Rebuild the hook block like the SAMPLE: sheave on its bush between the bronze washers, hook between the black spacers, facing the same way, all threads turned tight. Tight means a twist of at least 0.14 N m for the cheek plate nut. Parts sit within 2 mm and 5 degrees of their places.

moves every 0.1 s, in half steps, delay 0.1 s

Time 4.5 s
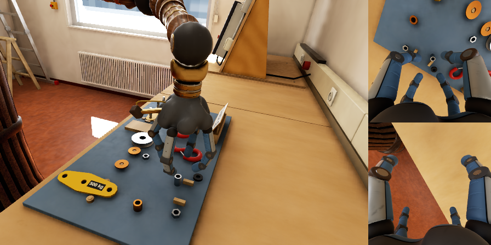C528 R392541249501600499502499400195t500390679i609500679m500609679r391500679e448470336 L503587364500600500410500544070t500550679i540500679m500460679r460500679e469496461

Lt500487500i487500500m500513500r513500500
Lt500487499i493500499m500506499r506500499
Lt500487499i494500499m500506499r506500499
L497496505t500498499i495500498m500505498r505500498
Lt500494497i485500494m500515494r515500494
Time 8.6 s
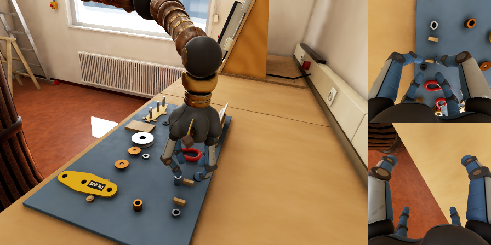C528 R392541248501600499502499400195t500390679i609500679m500609679r391500679e448470335 L509593366501600500420500440054t500536678i537500678m500463678r464500678e468500460

L474502509500468500500t500503501i503500501m500498501r496500501
L477502508500472500500
L481500506500476500500
L485500504500482500500i501500501e497514500
L489500505500488500500m500499501e498516496
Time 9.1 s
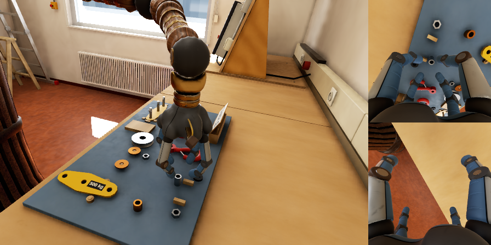C528 R392541248501600499502499400195t500390679i609500679m500609679r391500679e448470335 L504594367501600500439501421055t500538679i538500678m500463678r463500678e469500464

Le499510492
L496498502500498500500
hold
hold
L498512503499498502500
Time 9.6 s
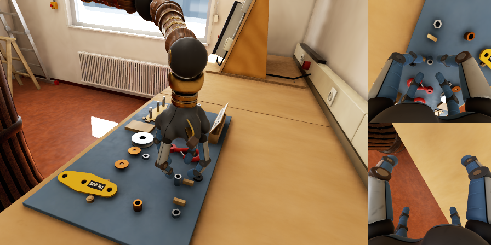C528 R392541248501600499502499400195t500390679i609500679m500609679r391500679e448470335 L503594367501600500443501418056t500538679i538500679m500462679r462500678e469501465

L495526504499494502500
L494538505499496502500
L497542505
L498536503
L498526503
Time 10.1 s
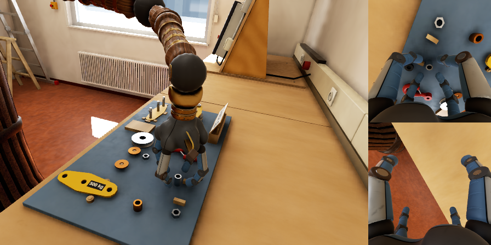C528 R392541248501600499502499400195t500390679i609500679m500609679r391500679e448470336 L502603368499600500445500417056t500538679i538500679m500462679r462500678e468506464

L498520503
L498514503
hold
hold
Lr500500501
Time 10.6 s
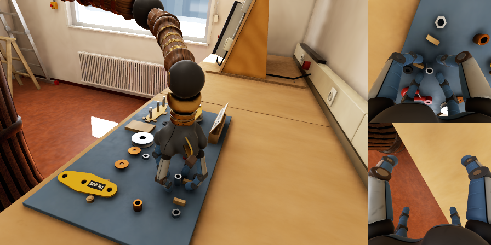C528 R392541249501600499502499400195t500390679i609500679m500609679r391500679e448470336 L502606368500600500445500417056t500538678i537500679m499462679r462500678e468508463

Lt500500501
Li501499501
L496502502
L496494502
L498486499i502500500m501500500
L500480497i501500500
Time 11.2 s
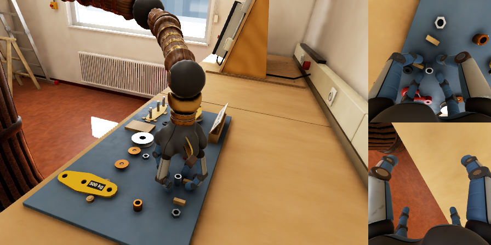C528 R392541248501600499502499400195t500390679i609500679m500609679r391500679e448471336 L502606368500600500445500417056t500538679i537500679m500462679r462500679e468508463

L497484500
L496492502i499500500
hold
hold
Lt500496500i497500500m500503500r504500500
